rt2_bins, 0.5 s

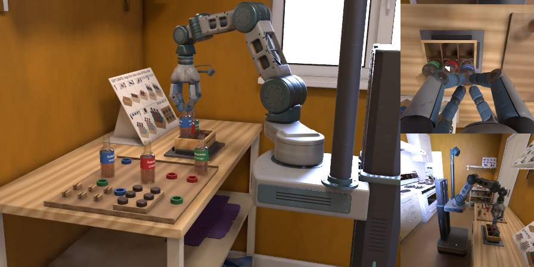R 514 -311 983, 0 0 -100, 69 72 0, 16, tips 0 -16 157, 18 0 157, 0 18 158, -17 0 157. Base. Camera -69 1365 1331, 29 -93 -25, -95 -30 1

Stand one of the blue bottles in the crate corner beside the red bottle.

0 129 128 118 128 128 128 254 128 128 128 128 129 127 128 128 127 128 128 128 128 128 128
